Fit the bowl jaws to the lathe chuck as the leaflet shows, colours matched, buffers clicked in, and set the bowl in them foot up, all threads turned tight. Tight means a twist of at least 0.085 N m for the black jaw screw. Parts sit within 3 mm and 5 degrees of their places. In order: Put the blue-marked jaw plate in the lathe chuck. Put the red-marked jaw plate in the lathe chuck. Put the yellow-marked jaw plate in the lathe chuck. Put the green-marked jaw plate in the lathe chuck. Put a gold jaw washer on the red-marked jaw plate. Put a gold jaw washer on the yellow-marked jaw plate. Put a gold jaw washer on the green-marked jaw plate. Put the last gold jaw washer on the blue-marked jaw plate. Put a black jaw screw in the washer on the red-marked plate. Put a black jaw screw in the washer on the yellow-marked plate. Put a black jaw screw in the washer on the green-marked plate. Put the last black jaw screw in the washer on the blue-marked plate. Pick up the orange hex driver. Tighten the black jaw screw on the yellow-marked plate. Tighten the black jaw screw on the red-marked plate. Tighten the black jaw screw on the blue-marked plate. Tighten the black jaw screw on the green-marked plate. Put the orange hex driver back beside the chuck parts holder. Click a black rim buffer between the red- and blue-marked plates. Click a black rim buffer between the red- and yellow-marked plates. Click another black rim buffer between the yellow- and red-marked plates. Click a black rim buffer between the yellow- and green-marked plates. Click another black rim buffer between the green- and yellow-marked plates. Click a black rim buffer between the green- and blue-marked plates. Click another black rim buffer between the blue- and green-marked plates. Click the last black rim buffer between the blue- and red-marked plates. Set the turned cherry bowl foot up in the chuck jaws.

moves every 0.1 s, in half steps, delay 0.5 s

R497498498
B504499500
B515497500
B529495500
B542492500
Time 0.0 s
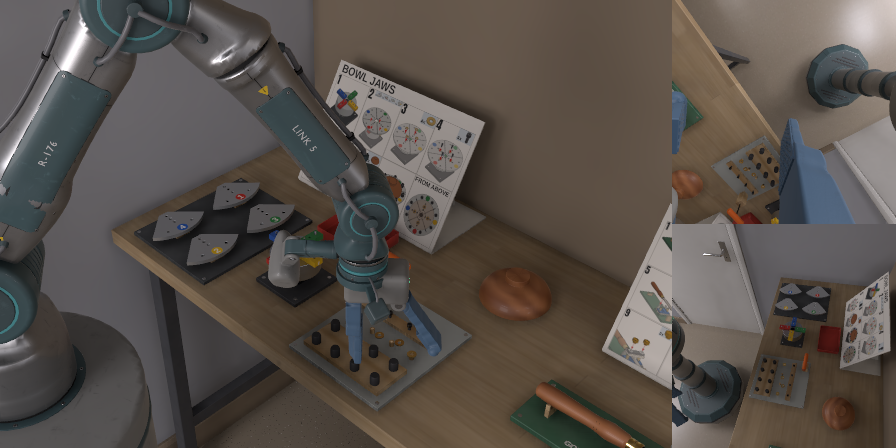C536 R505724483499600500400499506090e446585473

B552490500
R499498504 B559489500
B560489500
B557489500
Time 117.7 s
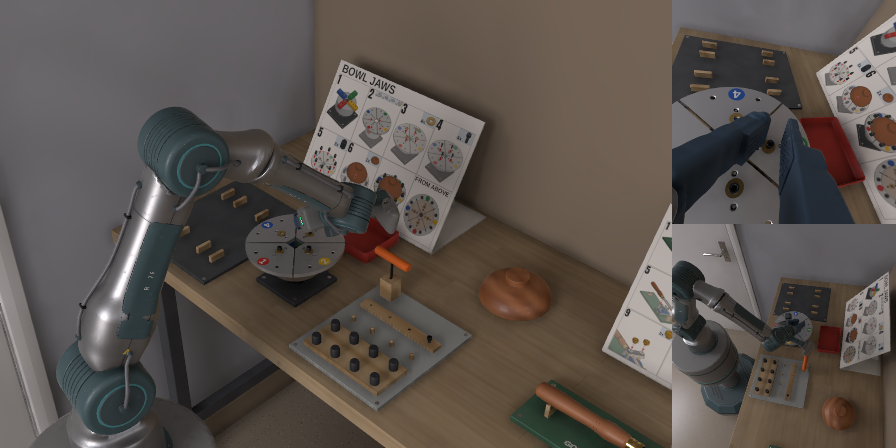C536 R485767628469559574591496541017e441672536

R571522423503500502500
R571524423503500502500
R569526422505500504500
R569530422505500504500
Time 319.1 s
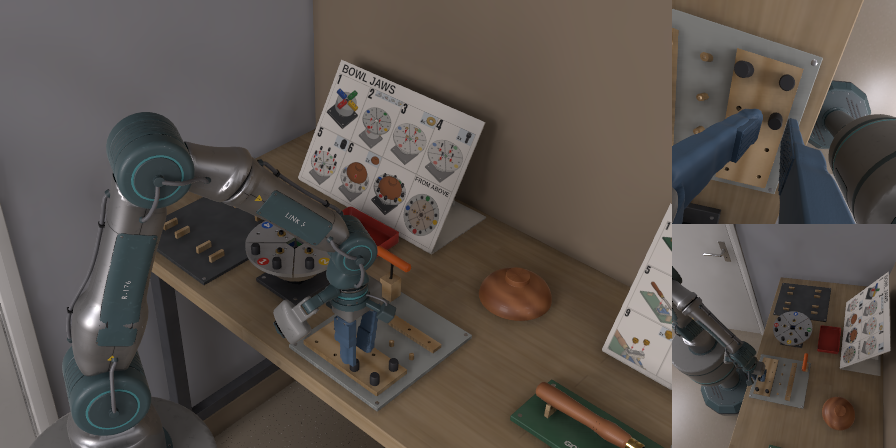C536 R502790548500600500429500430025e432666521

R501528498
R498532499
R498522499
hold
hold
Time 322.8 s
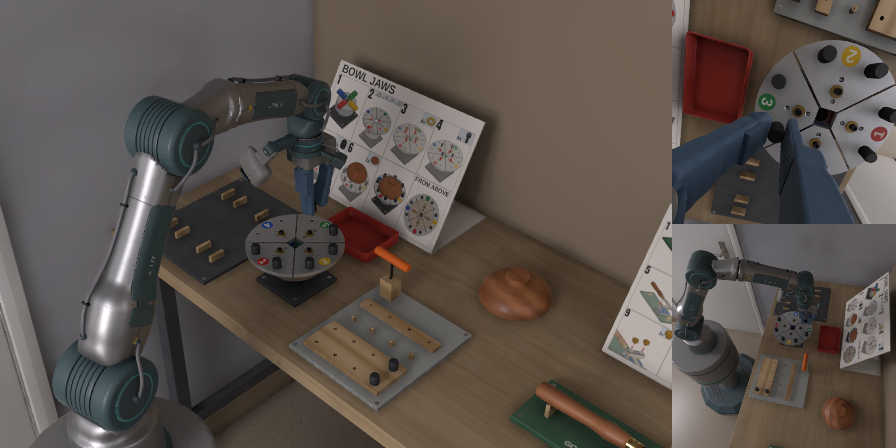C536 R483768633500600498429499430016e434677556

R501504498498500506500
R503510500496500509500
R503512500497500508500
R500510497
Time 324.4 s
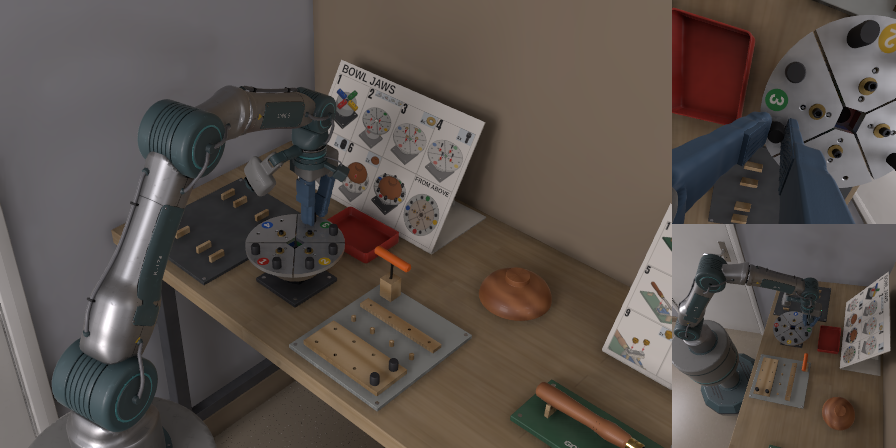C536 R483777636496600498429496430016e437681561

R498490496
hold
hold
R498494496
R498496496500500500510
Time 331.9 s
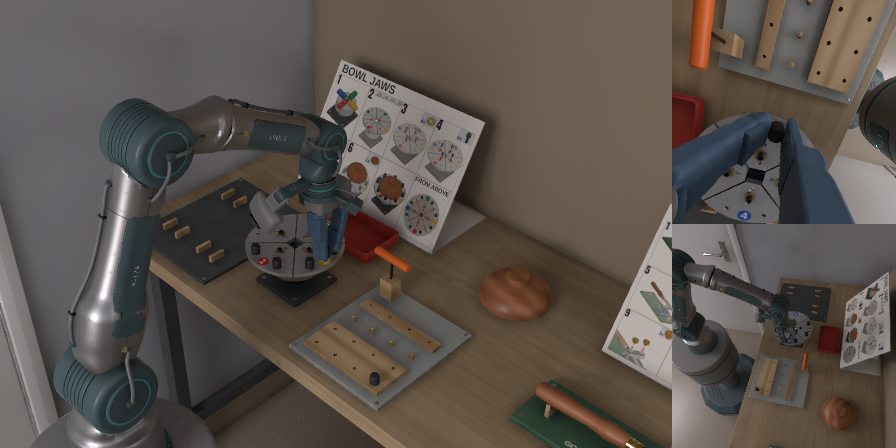C536 R488770600500600499428499431016e429668536

R455514569
R469520546
R481522526
R493514510
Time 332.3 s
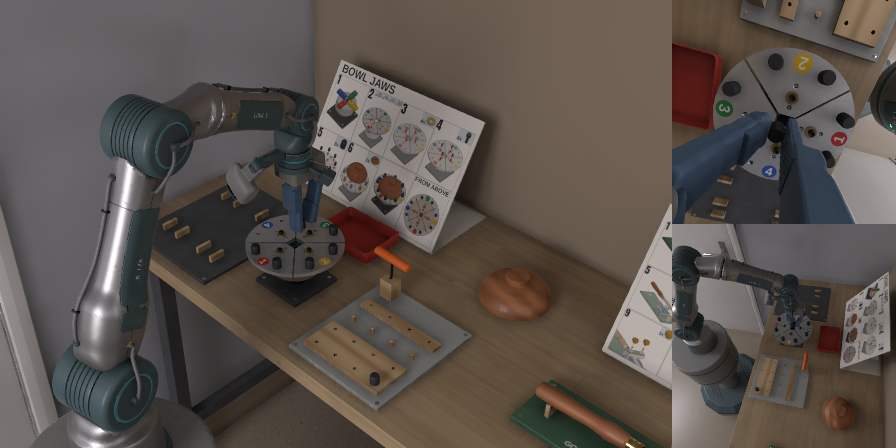C536 R476767620500600498428499431016e427671545

R497504500
hold
hold
R498504499498500503500
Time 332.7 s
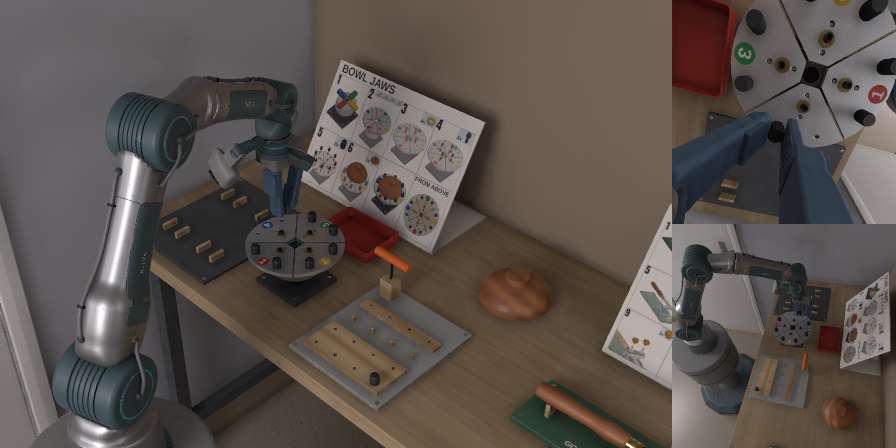C536 R467771635500600498428499431016e427675555

R501512498496500505500
R503514500496500505500
R501508498
R497508498
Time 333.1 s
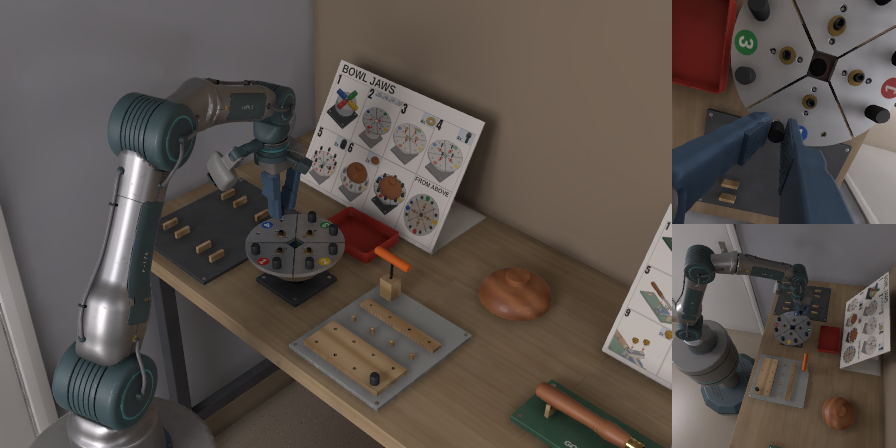C536 R466772636500600499428500431016e427675555

R497510498
R498512499
R498512499
R498516499
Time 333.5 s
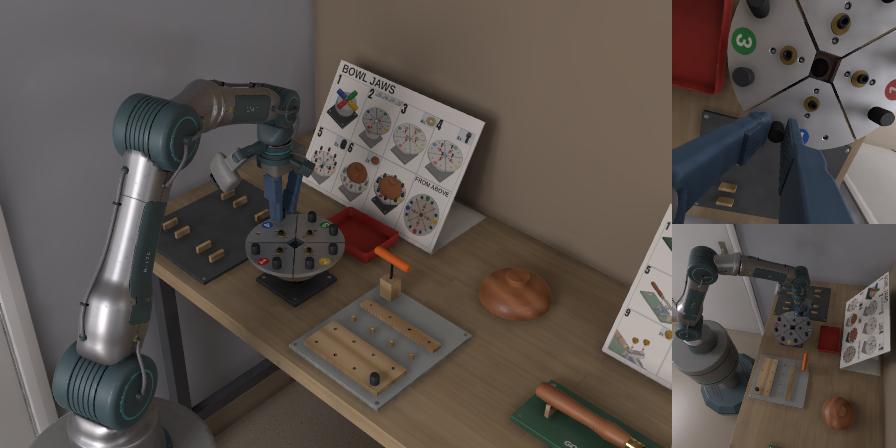C536 R467775636497600497428496431016e428677558

R498520499
hold
hold
R498510499
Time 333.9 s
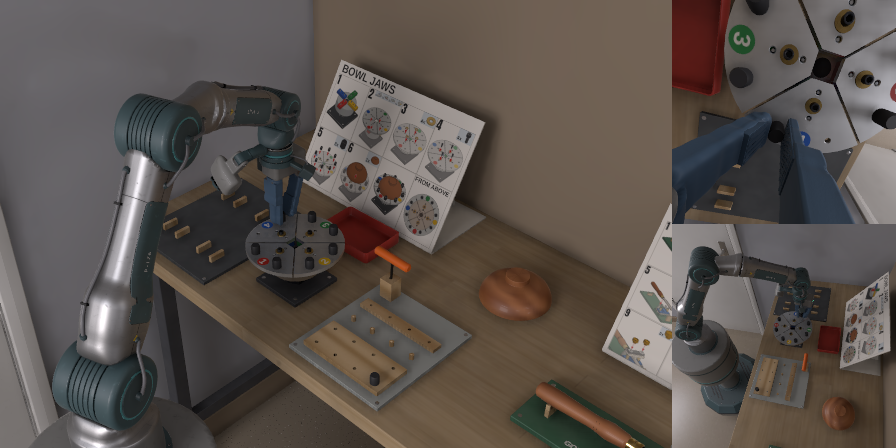C536 R467776636497600497428496431016e429677558

R497502498
R497496498
R497492498
hold
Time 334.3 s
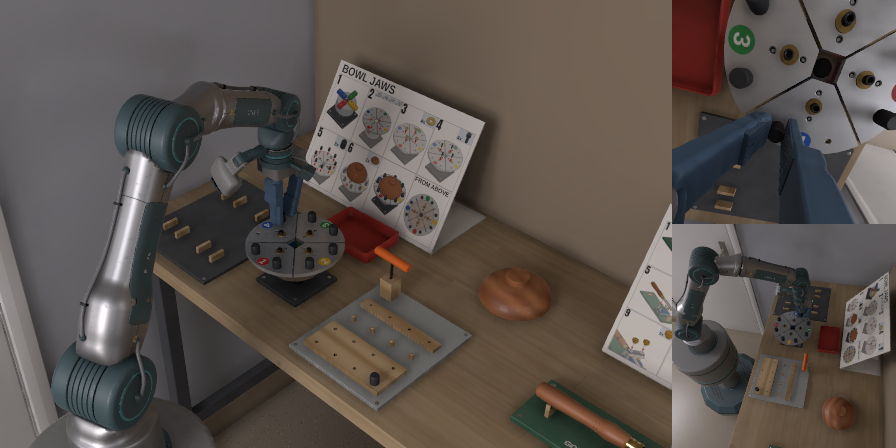C536 R467777636497600497428496431016e429677559

hold
R497494498
R497498498501500498510
R497498498501500498509
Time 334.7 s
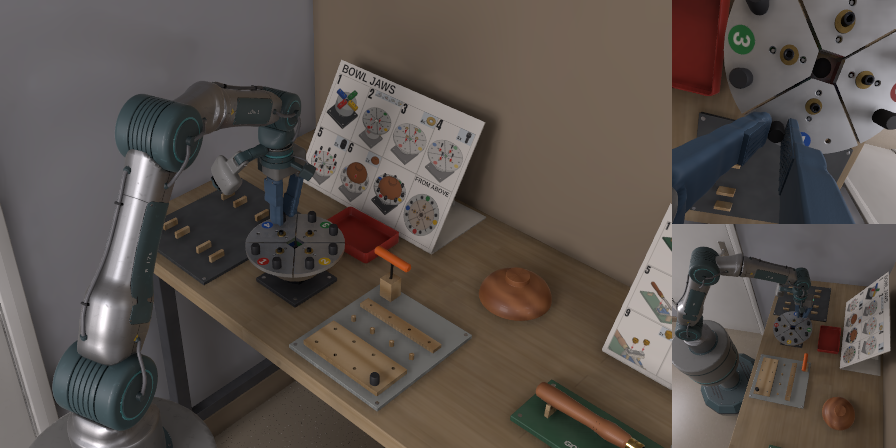C536 R467777636497600496428495431016e429677558

hold
hold
hold
hold
R498498496
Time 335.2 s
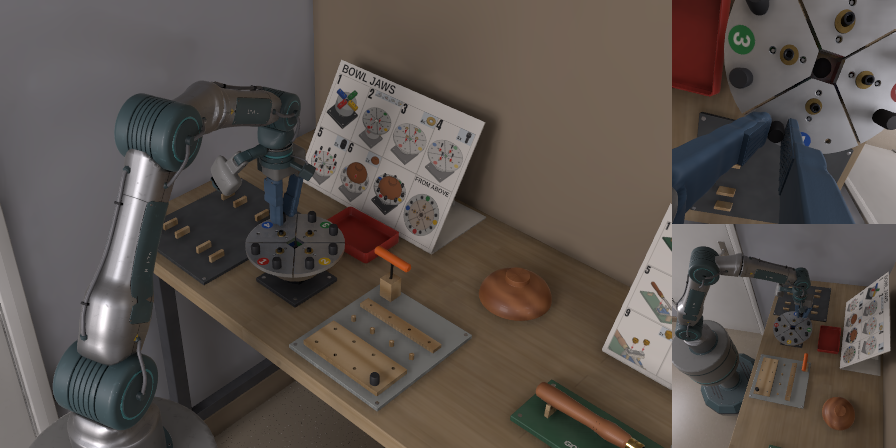C536 R467777636498600497428496431016e429677558

R496492495
R496472495
R498452496
R503450485
R510460470
R523472445
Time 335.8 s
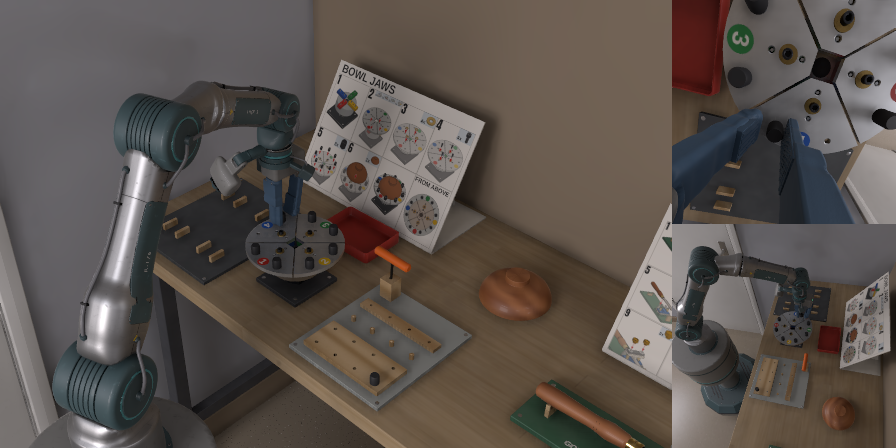C536 R466776635498600497428496431025e428677558

R534482423
R541494406
R543502400501500498500
R544508399
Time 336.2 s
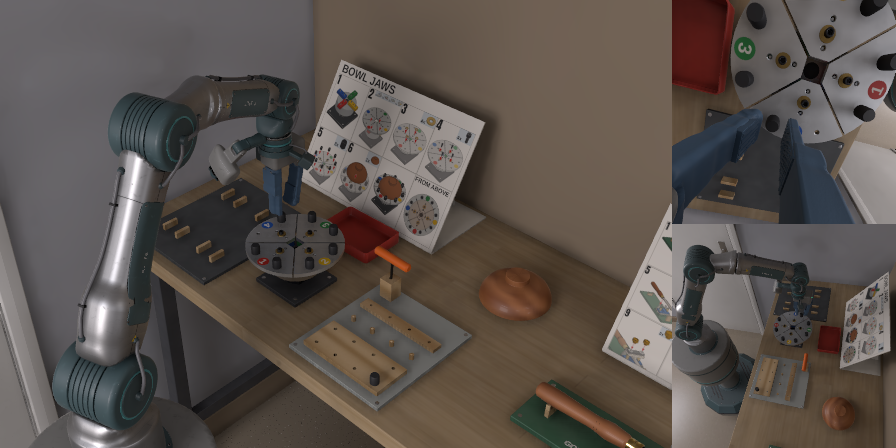C536 R467768633498600497428496431025e427675555

R543510397
R543514400
R545516401
R543520400500498497500
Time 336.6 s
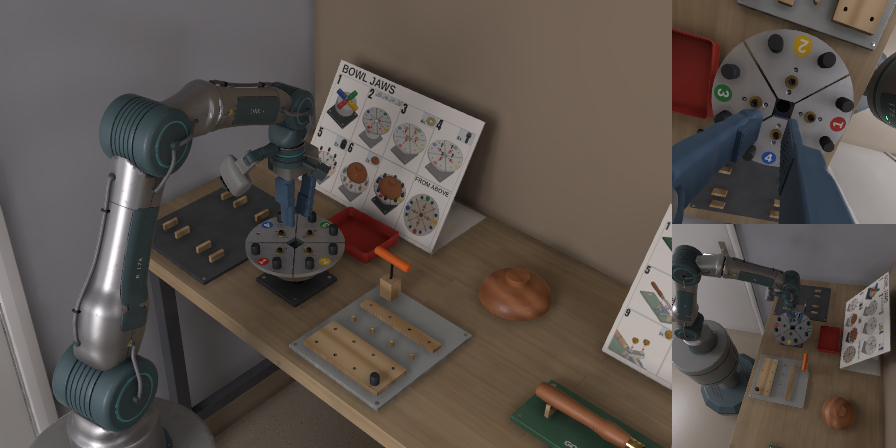C536 R476766614498600498428497431025e427669542

R543520400
R543522400
R545524401
R545526401
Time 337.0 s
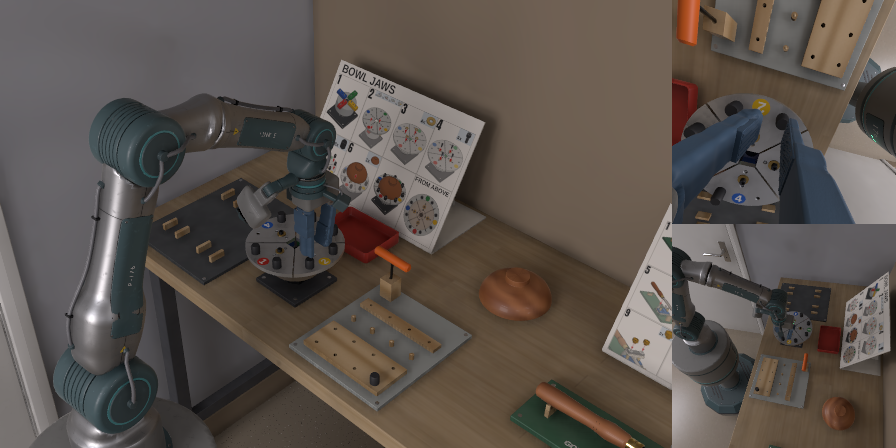C536 R485769596498600499428498430025e426667534

R543528400498500496500
R543530400
R542532405
R540536411
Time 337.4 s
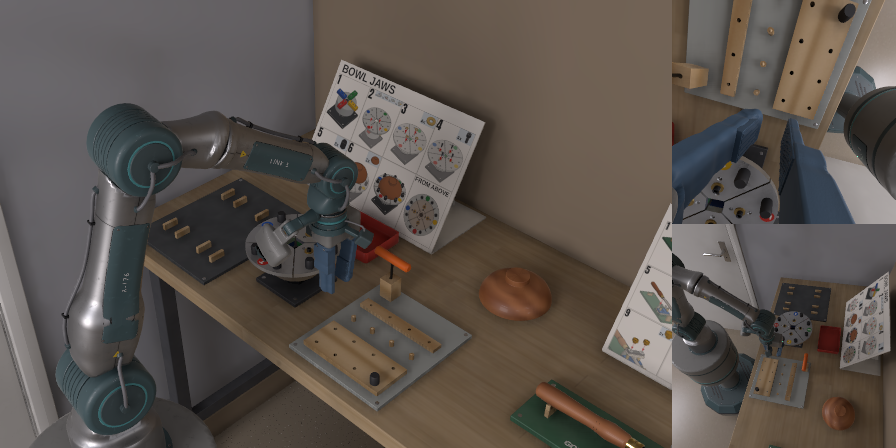C536 R496775573498600500429499430025e427665525

R536538420
R525536442500500497500
R513530465
R505516484
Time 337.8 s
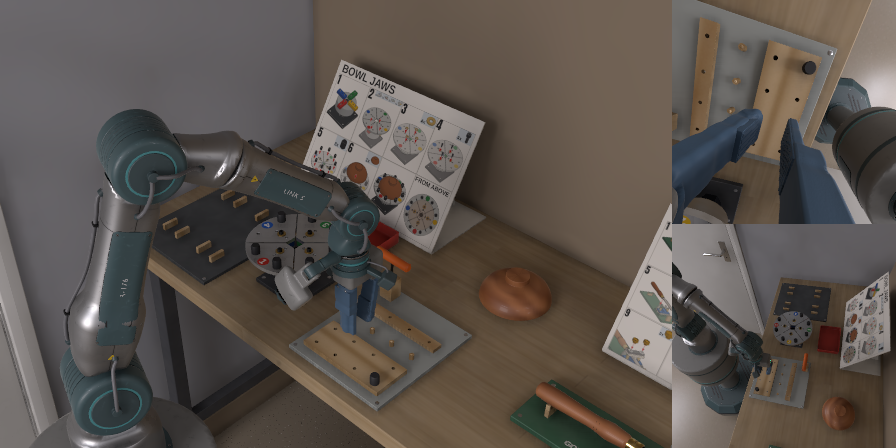C536 R504780555499600500429499430025e429665522

hold
hold
hold
R502506501
